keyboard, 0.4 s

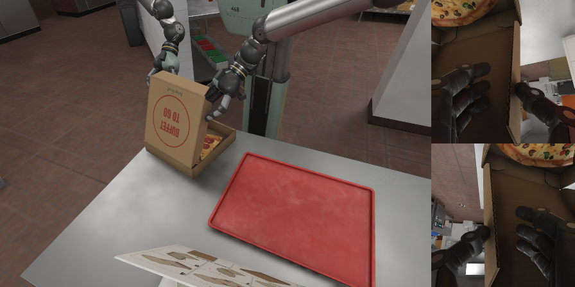R -209 437 755, -22 63 -74, 97 9 -21, 29, tips 0 -24 145, 23 23 146, 0 23 146, -23 23 147. L -42 438 624, -63 64 -44, 50 -10 -86, 27, tips 0 22 144, 23 -23 147, 0 -23 147, -23 -23 146. Base. Camera 1526, -2 67 74, 100 3 0

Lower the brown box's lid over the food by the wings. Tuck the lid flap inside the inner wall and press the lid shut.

R> d2 f3 w13 k3 q16 l1 x15 thumb 0 -1 0 L> d11 f3 w6 e16 j4 x14 thumb 0 2 2
